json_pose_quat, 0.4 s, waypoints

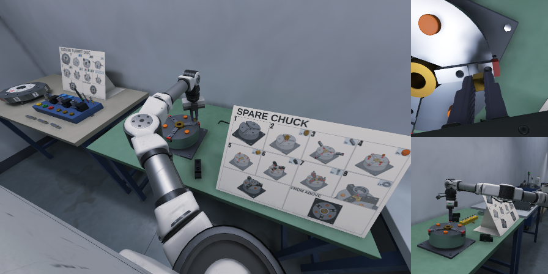R 814 310 151, 1 0 -100, 57 -82 1, 13. Base. Camera 247 29 614, 67 25 -70, 35 -94 0
{"arm": {"position": [0.814, 0.310, 0.151], "rotation": [0.003, 0.954, 0.298, 0.003], "gripper": 0.013}, "base": [0.000, 0.000, 0.000]}

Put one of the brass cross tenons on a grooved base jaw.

{"arm": {"position": [0.812, 0.319, 0.140], "rotation": [-0.002, 0.967, 0.257, 0.002], "gripper": 0.000}}
